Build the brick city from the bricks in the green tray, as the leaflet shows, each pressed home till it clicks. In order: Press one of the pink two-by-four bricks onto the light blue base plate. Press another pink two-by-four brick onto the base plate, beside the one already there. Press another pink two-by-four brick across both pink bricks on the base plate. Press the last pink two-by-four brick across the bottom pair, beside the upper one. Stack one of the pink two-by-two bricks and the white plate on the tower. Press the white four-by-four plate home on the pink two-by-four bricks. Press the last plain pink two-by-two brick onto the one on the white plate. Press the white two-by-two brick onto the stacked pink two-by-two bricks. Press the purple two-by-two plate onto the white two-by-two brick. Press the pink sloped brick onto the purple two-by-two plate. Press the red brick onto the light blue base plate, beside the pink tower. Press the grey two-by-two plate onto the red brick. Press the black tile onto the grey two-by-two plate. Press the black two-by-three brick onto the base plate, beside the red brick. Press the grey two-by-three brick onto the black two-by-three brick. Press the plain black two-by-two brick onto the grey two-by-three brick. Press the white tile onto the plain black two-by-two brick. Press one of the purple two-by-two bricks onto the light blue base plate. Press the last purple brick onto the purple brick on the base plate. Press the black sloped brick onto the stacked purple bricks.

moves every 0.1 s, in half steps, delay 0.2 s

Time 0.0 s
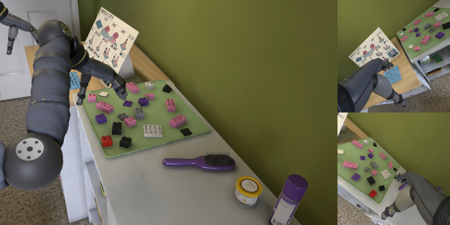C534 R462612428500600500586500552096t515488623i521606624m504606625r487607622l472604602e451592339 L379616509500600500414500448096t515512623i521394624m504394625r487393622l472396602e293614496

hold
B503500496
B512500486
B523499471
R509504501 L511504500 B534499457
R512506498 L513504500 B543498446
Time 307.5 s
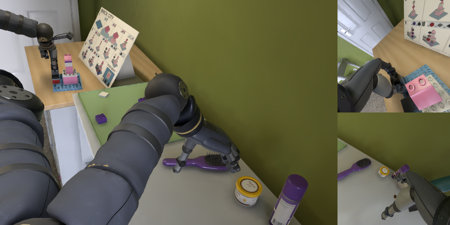C534 R529613365500600501596500526096t515488623i521606624m504606625r487607622l472604602e476569283 L380659569501600500532500405025t516474624i523434625m507434624r490457556l478458551e322581509

Lt501489498i500506499m499505499
Lt500501500i500499500m500499500
Lt500502500i499498500m501498500
Lt500503500i499497500m501497500
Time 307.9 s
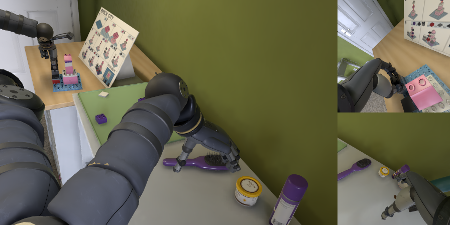C534 R529613365500600500596500526096t515488623i521606624m504606625r487607622l472604602e476569283 L380659569501600500532500405027t516475624i523433625m507433625r490457556l478458551e321580509

Lt500503500i499496500m501496500
Lt500505500i500494500m500494500r500502504l501501504
Lt499503500i501497500m499497500l500501503
Lt499501500r500502507l501502506
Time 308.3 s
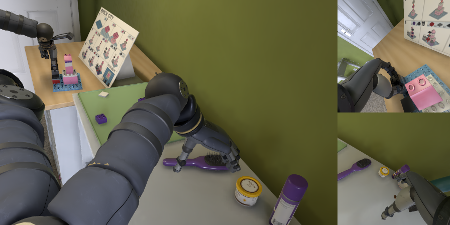C534 R529613365500600500596500526096t515488623i521606624m504606625r487607622l472604602e476569283 L380659569501600500532499405036t516479624i522428625m508428625r490457556l478459551e321580509

Ll500501503
L501496502l500500503
L501476502r500500502l500500502
L500454500r500500502
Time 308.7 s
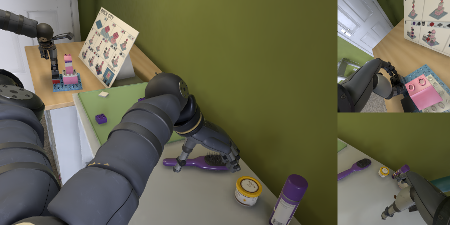C534 R529613365500600500596500526096t515488623i521606624m504606625r487607622l472604602e476569283 L380659569501600500532499405038t515480624i523427625m507427625r490459563l478460556e321580509

L499452498r500500502
L499462498l501500501
L500476500r500501501
L501486502
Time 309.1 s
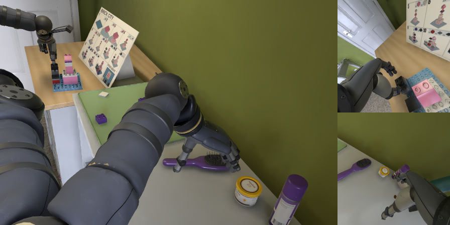C534 R529613365500600500596500526096t515488623i521606624m504606625r487607622l472604602e476569283 L380650569501600500532500405038t515480624i523427625m507427625r490459565l478460558e319579508

L500492500l500501501
hold
hold
hold
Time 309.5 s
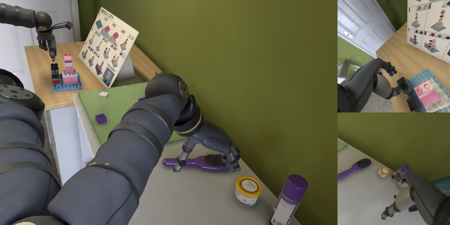C534 R529613365500600500596500526096t515488623i521606624m504606625r487607622l472604602e476569283 L380648569501600500532499405038t515480624i523427625m507427625r490460566l479461559e318579507

Lt500501500i500498500
Lt500507502i499490502m499509496
Lt500519501i496479501m498522480
Lt500527499i495473499m499528461
Lt500525497i494478497m501519456
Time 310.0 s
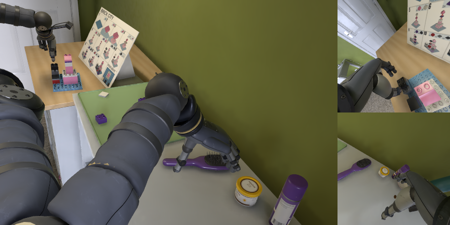C534 R529613365500600500596500526096t515488623i521606624m504606625r487607622l472604602e476569283 L380648569501600500532499405046t515487626i522417627m505437619r490460566l479461560e318579507

Li495488497m501508471
Lm501502490
Lm500500496
hold
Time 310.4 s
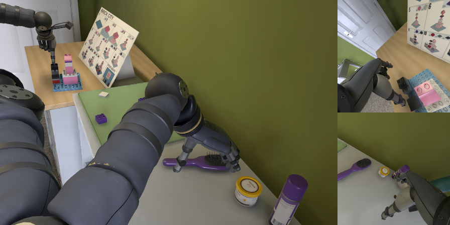C534 R529613365500600500596500526096t515488623i521606624m504606625r487607622l472604602e476569283 L380648569501600500532499405071t515512623i515395624m506457577r490460566l479461560e318579507

L500488500t500487501i499508501
L500468500t501484501i500512502
L501442497t500486499i500512501
L508420493500502500500t500490494i500512493
L528426477500508500500t500489487i500511489
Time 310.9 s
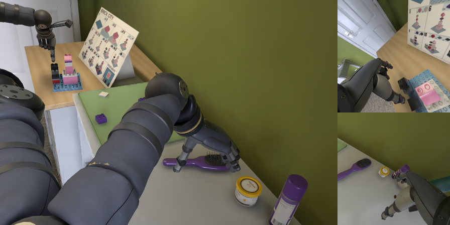C534 R529613365500600500596500526096t515488623i521606624m504606625r487607622l472604602e476569283 L380645569501600500532499405058t515502624i515402625m506456574r490460566l479461560e318579507

L556454454500516500500t501489485i501512483
L575484438501520502500t501491488i501509488e526484514
L582504434499522503500t500494497i501506498m500500499l500499499e537484519
L580514434498524501500t500497497i500501498m500501500l500499500e541488519
